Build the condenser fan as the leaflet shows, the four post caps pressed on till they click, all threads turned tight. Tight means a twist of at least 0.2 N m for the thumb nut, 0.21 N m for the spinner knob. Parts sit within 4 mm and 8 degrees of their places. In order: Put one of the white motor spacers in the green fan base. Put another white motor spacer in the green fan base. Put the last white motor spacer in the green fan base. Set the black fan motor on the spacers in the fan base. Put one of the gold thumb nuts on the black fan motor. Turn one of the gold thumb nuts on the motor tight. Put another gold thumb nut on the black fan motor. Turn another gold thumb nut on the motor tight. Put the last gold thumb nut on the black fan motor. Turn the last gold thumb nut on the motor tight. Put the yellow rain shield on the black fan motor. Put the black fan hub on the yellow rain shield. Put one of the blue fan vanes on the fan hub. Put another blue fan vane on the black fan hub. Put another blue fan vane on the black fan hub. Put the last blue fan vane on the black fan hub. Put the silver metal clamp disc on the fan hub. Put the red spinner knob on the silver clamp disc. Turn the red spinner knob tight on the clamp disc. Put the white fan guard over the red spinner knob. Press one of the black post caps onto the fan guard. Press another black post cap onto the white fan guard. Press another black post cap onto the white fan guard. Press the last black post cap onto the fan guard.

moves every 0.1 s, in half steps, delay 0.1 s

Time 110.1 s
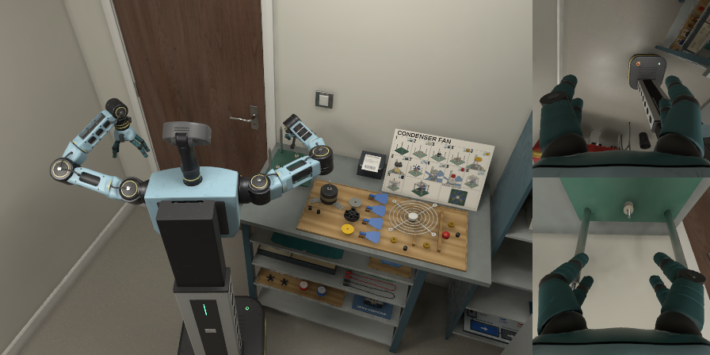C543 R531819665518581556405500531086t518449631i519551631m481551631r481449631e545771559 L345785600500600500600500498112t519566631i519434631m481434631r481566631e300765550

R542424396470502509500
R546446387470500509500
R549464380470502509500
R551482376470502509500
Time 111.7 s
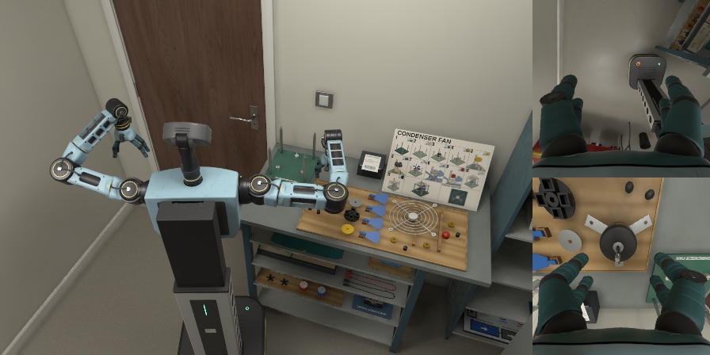C543 R559829596501600502406500534086t518449631i519551631m481551631r481449631e551781519 L345784600500600500600500498112t519566631i519434631m481434631r481566631e300765550

hold
R500512496
hold
hold
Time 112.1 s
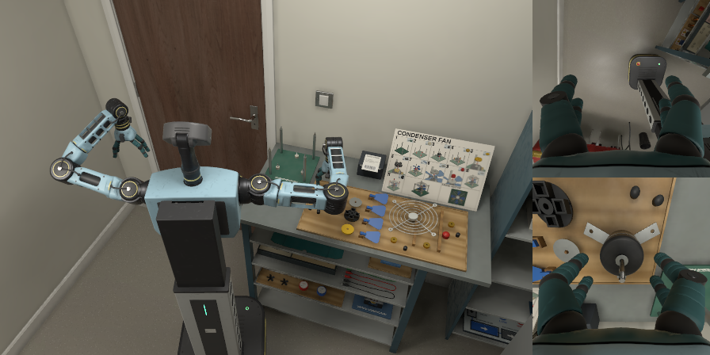C543 R560835595500600500406500534086t518449631i519551631m481551631r481449631e551781519 L345784600500600500600500498112t519566631i519434631m481434631r481566631e300765550

hold
hold
hold
R498498499
R496498498
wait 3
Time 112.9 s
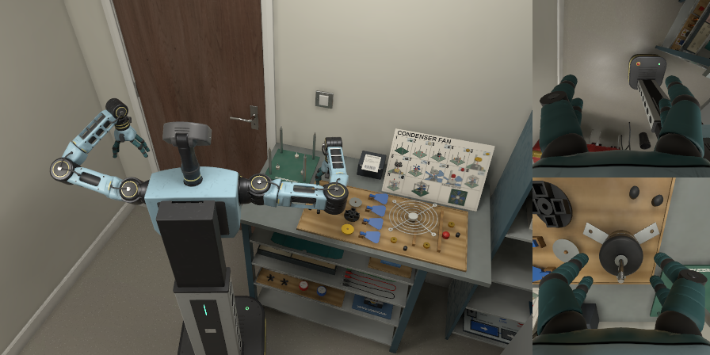C543 R559835595500600500406500534086t518449631i519551631m481551631r481449631e551781519 L345785600500600500600500498112t519566631i519434631m481434631r481566631e300765550

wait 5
R500512500500502500500
R500528500
R501544498e499508502
R501550498
R499548497
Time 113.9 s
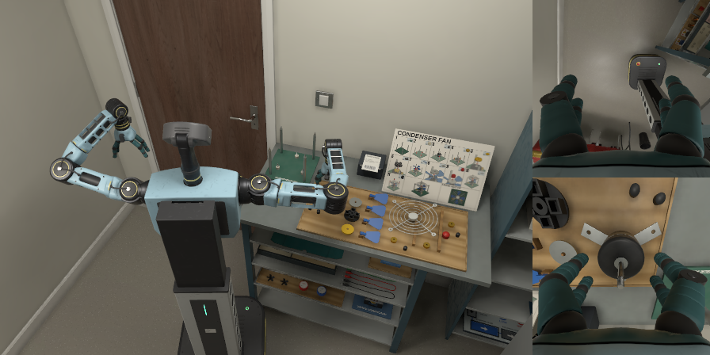C543 R560840596500600500406500535086t518449631i519551631m481551631r481449631e551782520 L345785600500600500600500498112t519566631i519434631m481434631r481566631e300765550

R499542497
R499530497
R499518497
R499510497
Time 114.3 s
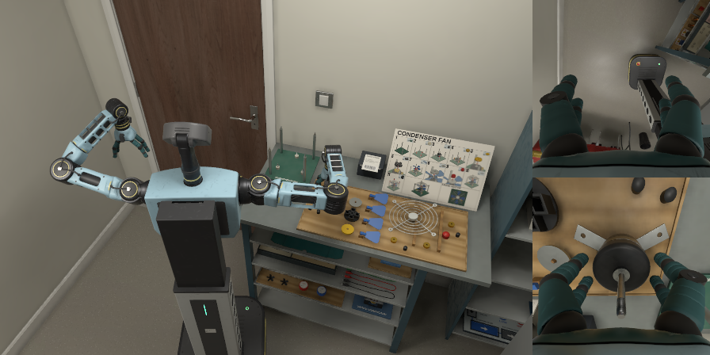C543 R560847596500600500406500535086t518449631i519551631m481551631r481449631e551782520 L345784600500600500600500498112t519566631i519434631m481434631r481566631e300765550

hold
hold
Rt500506500i500493500m500495500r500506500
Rt500512500i500487500m500489500r500512500
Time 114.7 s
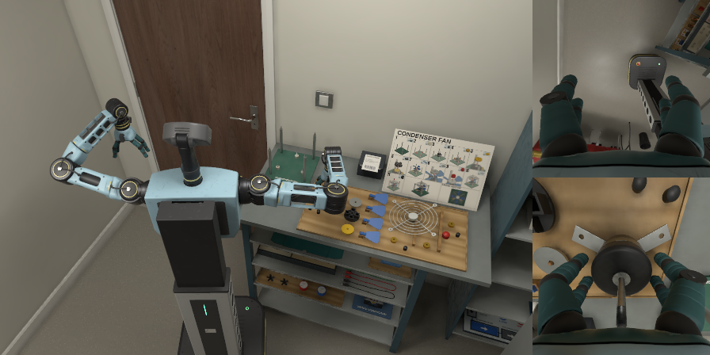C543 R560848596500600500406500535086t518449631i519551631m481551631r481449631e551782520 L345785600500600500600500498112t519566631i519434631m481434631r481566631e300765550

Rr500512500
Rt500511500i500488500m500489500r500512500
Rt500499500i500500501m500491500r500505500
Rt500505500i500491500r500508500
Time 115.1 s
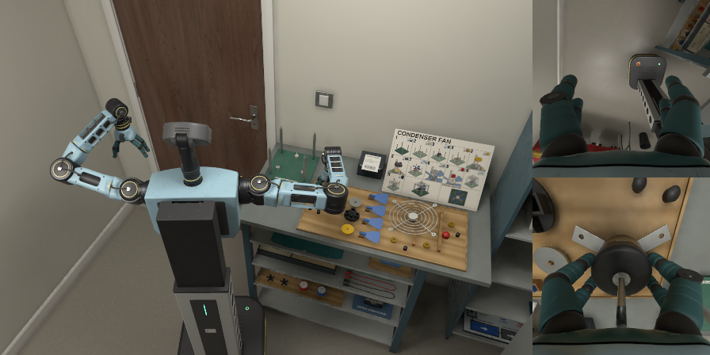C543 R560848596500600500406500535067t518459631i519542631m481541632r481459631e551782520 L345784600500600500600500498112t519566631i519434631m481434631r481566631e300765550

Rt500516498i500474497m500477497r500524497
Rt500527494i500460489m500463490r500538490
Rt500528493i500458487m500460488r500541487
R498492499t500527494r500541488
R498486499i500458487r500540488
R498476499
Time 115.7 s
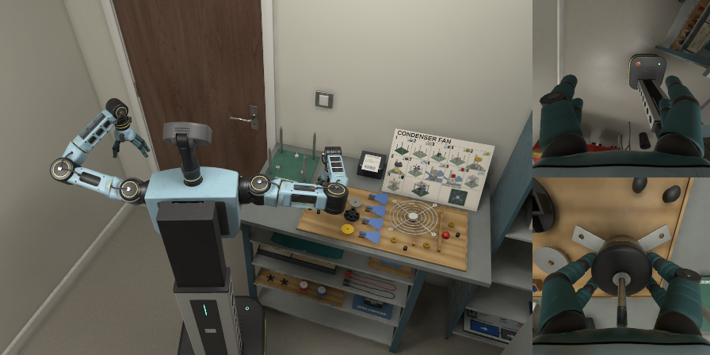C543 R560848596500600500406500535062t519462631i519540631m481540631r481461631e551782520 L346785600500600500600500498112t519566631i519434631m481434631r481566631e300765550

R498462499
R496448498
R495440496
R495446496
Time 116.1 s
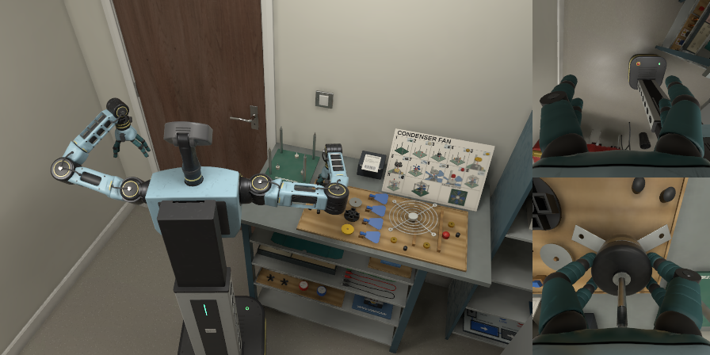C543 R560842596500600500406500535062t519462631i519540631m481540631r481461631e551782519 L346784600500600500600500498112t519566631i519434631m481434631r481566631e300765550

R497446497
R498460499
hold
hold
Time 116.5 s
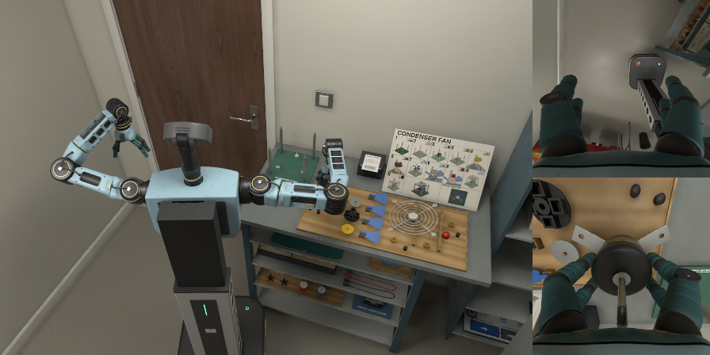C543 R560836596500600500406500535062t519462631i519540631m481540631r481461631e551782519 L346784600500600500600500498112t519566631i519434631m481434631r481566631e300765550

hold
hold
R497468497
R497442497
R496406498
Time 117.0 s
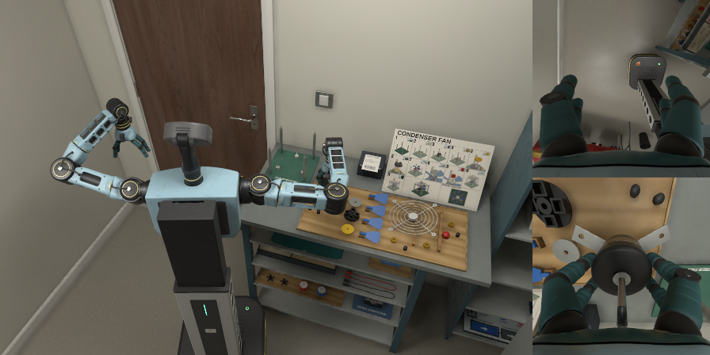C543 R560833596500600500406500535062t519462631i519540631m481540631r481461631e551781519 L346784600500600500600500498112t519566631i519434631m481434631r481566631e300765550

R494382498
R493364501
R488360508
R475366529
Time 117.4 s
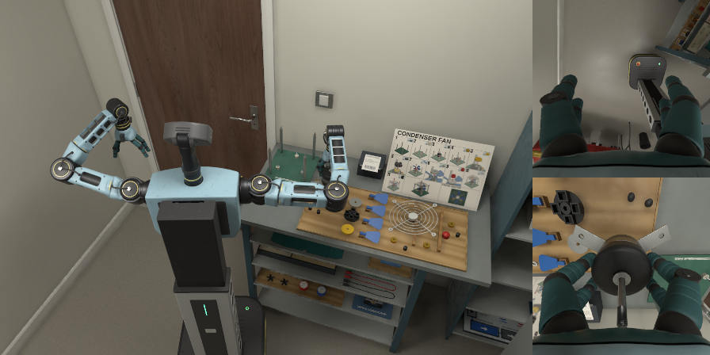C543 R560814596500600500406500535062t519462631i519540631m481540631r481461631e551779522 L346784600500600500600500498112t519566631i519434631m481434631r481566631e300765550

R460384551500500500500
R441412575
R429442594
R421464604e483456595
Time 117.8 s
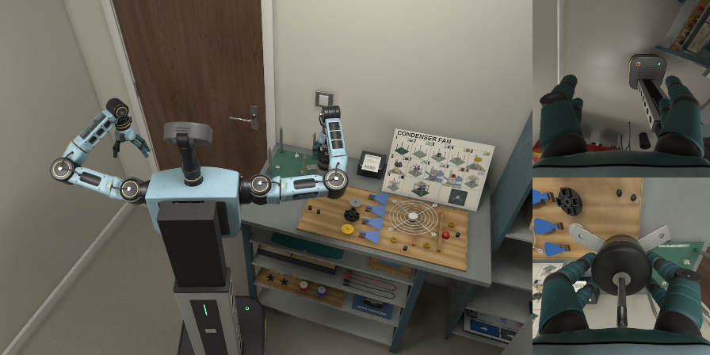C543 R552799607500600500406500535062t519462631i519540631m481540631r481461631e551773536 L346784600500600500600500498112t519566631i519434631m481434631r481566631e300765550

R419476608e476458600
R419480608503500499500e468456599
R418482607e459458600
R417482609e449460604
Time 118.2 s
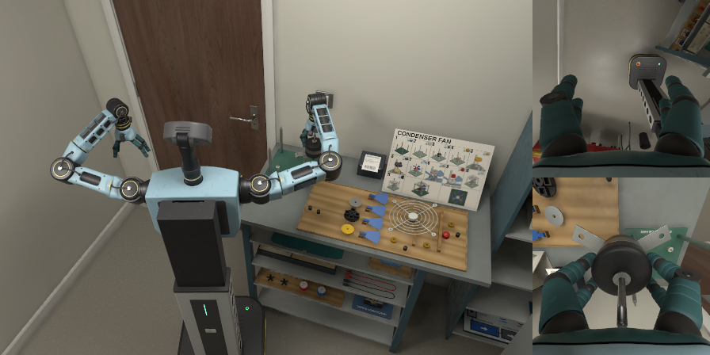C543 R540798625500600499406500535062t519462631i519540631m481540631r481461631e547766553 L346785600500600500600500498112t519566631i519434631m481434631r481566631e300765550

R417482609i501458487m501460489r501540488e439466607
R419492608i501458487m501460489r501540488e431472599
R422506602504500500500i501458487m501460489r501540488
R435534586i501458487m501460489r501540488
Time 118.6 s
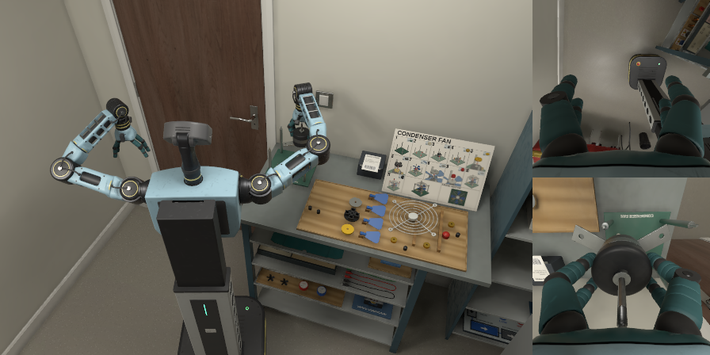C543 R527798644500600499406500535062t519462631i519540631m481540631r481461631e537761570 L346785600500600500600500498112t519566631i519434631m481434631r481566631e300765550

R449564566i501458487m501460489r501540488
R470594537i501458487m501460489r501540488
R485614515i501458487m501460489r501540488
R496624500i501458487m501460489r501540488
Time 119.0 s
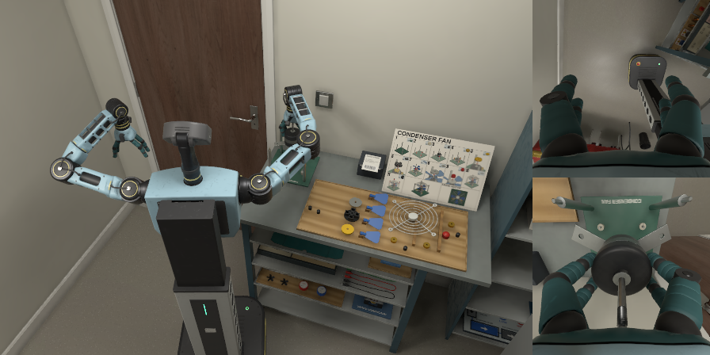C543 R520812653500600500406500535062t519462631i519540631m481540631r481461631e532766577 L345785600500600500600500498112t519566631i519434631m481434631r481566631e300765550

R500622496i501458487m502460489r501540488
R500604494t499526495i502458487m502460489r502540488
R500580496i502458487m502460489r502540488
R498546495i502458487m502460489r502540488
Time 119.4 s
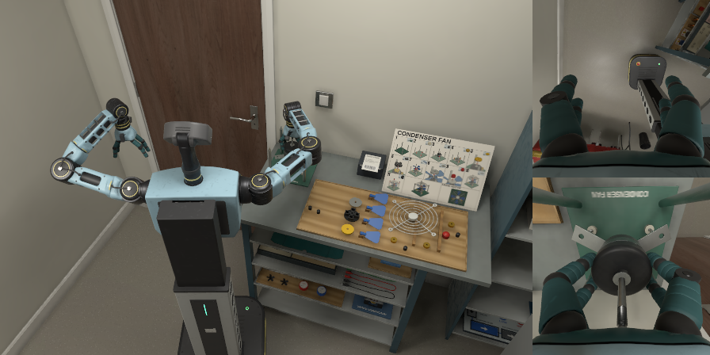C543 R520832653500600501406500535062t519462631i519540631m481540631r481461631e533773577 L346785600500600500600500498112t519566631i519434631m481434631r481566631e300765550

Ri502458487m502460489r502540488
Ri502458487m502460489r502540488
Ri502458487m502460489r502540488
R500490496i502458487m502460489r502540488
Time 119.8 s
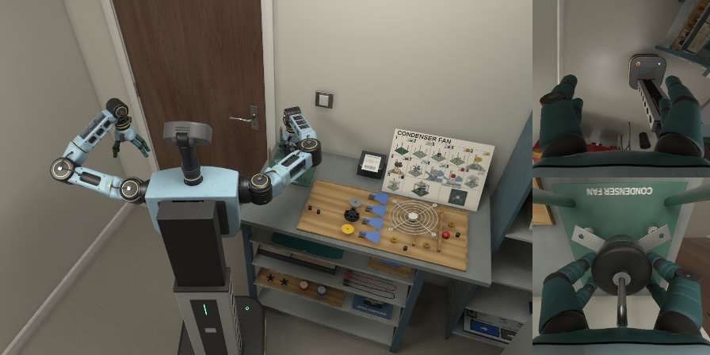C543 R520835653500600501406499535062t519462631i519540631m481540631r481461631e533774576 L346785600500600500600500498112t519566631i519434631m481434631r481566631e300765550

Ri502458487m502460489r502540488
Ri502458487m502460489r502540488
Ri502458487m502460489r502540488
R498488495i502458487m502460489r502540488
Ri502458487m502460489r502540488
Ri502458487m502460489r502540488
Ri502458487m502460489r502540488
Ri502458487m502460489r502540488
Ri502458487m502460489r502540488
Ri502458487m502460489r502540488
Ri502458487m502460489r502540488
Ri502458487m502460489r502540488
Ri502458487m502460489r502540488
Ri502458487m502460489r502540488
Ri502458487m502460489r502540488
R498492495i502458487m502460489r502540488
R500498496501498498500i502458487m502460489r502540488
R500504496i502458487m502460489r502540488
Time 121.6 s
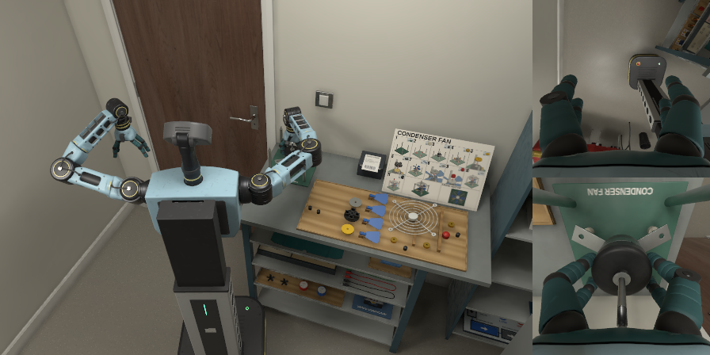C543 R520835653500600501406499535062t519462631i519540631m481540631r481461631e533774576 L346785600500600500600500498112t519566631i519434631m481434631r481566631e300765550

R499508497i502458487m502460489r502540488
R499506497i502458487m502460489r502540488
R497506497i502458487m502460489r502540488
R498504495i502458487m502460489r502540488
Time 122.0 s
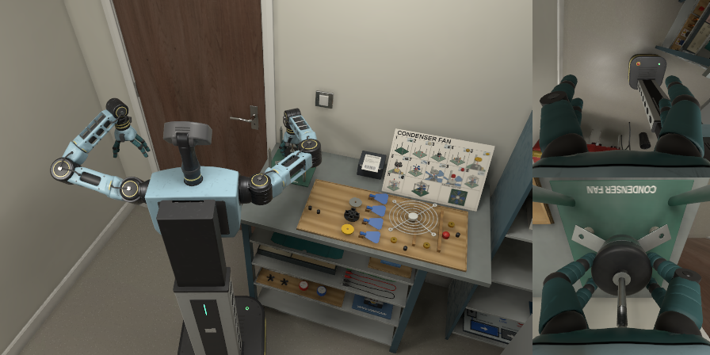C543 R520838653501600501406500534062t519462631i519540631m481540631r481461631e533775576 L346785600500600500600500498112t519566631i519434631m481434631r481566631e300765550

R498502495i502458487m503460489r502540488
R498498495i502458487m503460489r503540488
Ri503459487m503460489r503540488
R497492497i503459487m503460489r503540488
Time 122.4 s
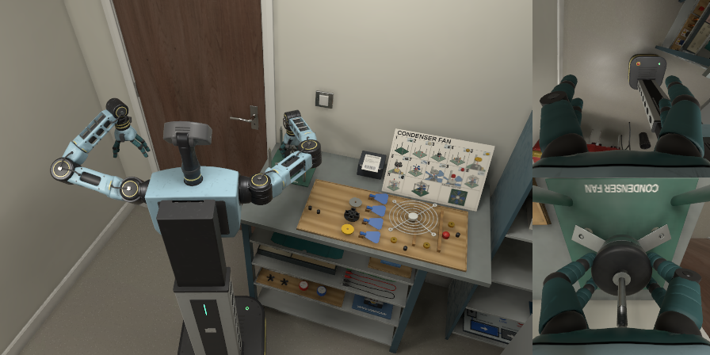C543 R520840653501600501406500534062t519462631i519540631m481540631r481461631e533776576 L346785600500600500600500498112t519566631i519434631m481434631r481566631e300765550

Ri503458487m503460489r503540488
Ri503458487m503460489r503540488
Ri503458487m503460489r503540488
Ri503459487m503460489r503540488
R500496496i503459487m503460489r503540488
R500504496i503459487m503460489r503540488
R500508496i503458487m503460489r503540488
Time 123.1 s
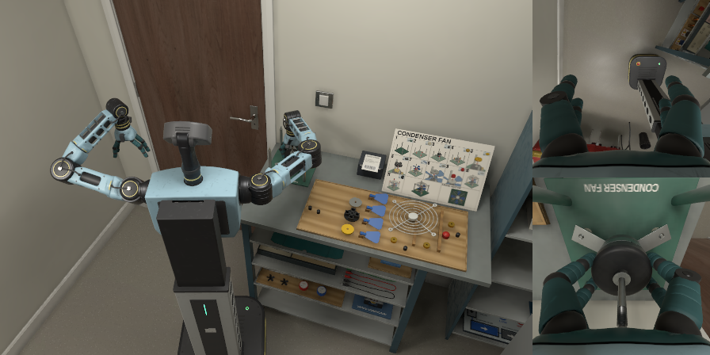C543 R520841653501600501406500534062t519462631i519540631m481540631r481461631e533776577 L345785600500600500600500498112t519566631i519434631m481434631r481566631e300765550

R497514497t499521497i502466491m502467493r502533492
R497508497t499508500i501486499m501487499r501513499
Rt500499500i500501500m500501500r500499500
Rt500497500i500503500m500503500r500497500
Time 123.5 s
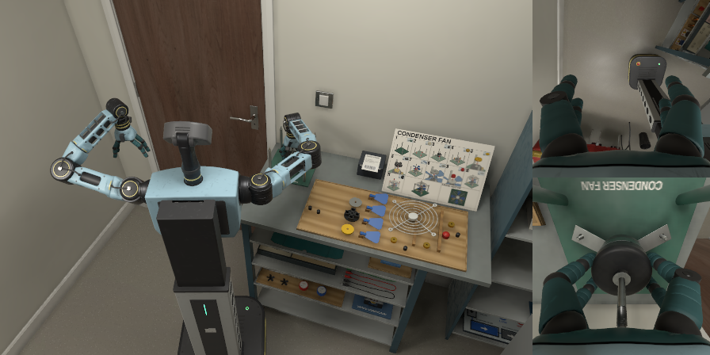C543 R520844653500600501406500534064t519461631i519540631m481540632r481460631e533777577 L345785600500600500600500498112t519566631i519434631m481434631r481566631e300765550

Rt500496500i500505500m500505500r500496500
Rt500491500i500509500m500509500r500492500
R499500497i500507500r500492500
Rt500495500i500503500m500504500r500494500
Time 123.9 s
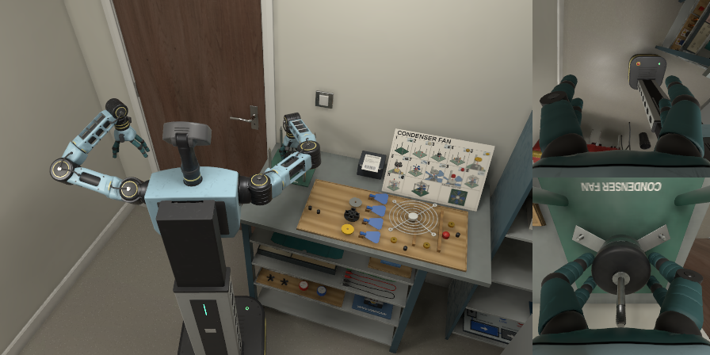C543 R520843653501600501406500534076t519454631i519546632m481547632r481455631e533777577 L345785600500600500600500498112t519566631i519434631m481434631r481566631e300765550

Rt500499500m500500499r500498500
hold
Rr500501500
hold
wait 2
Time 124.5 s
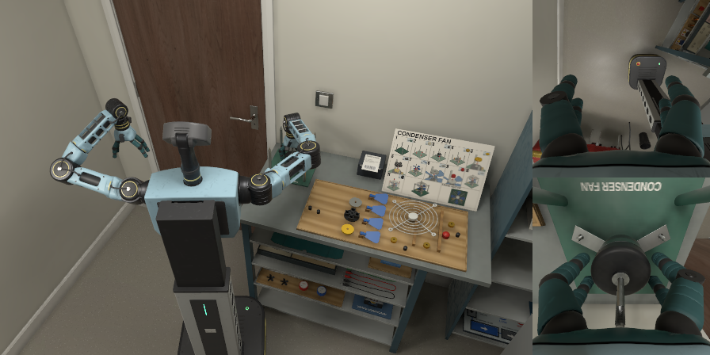C543 R520843653501600501406500534081t519451631i519548631m481548631r481451631e533777577 L345785600500600500600500498112t519566631i519434631m481434631r481566631e300765550

hold
R501500498
hold
hold
R501500498
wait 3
R501478498
R502454496
R503420493500494500500e505468493
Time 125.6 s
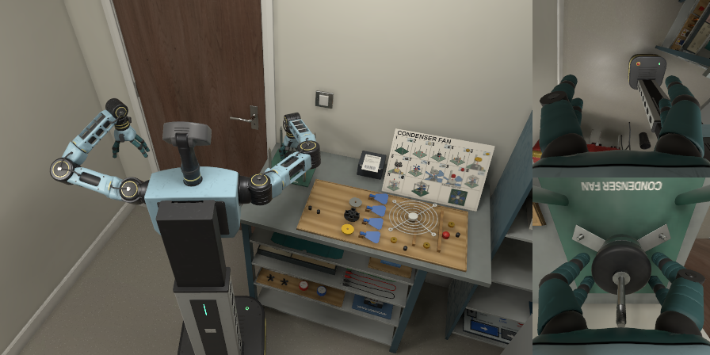C543 R520841653501600501406500534081t519451631i519548631m481548631r481451631e533776577 L345785600500600500600500498112t519566631i519434631m481434631r481566631e300765550

R508396486500488500500t500506500i500495500m500493500r500505500e509460489
R519376473500482500500t500512500i500489500m500487500r500511500e517450474
R533370457500476500500t500512500m500487500r500511500e526456463
R550380436498472499500t500512500i500489500m500487500r500511500
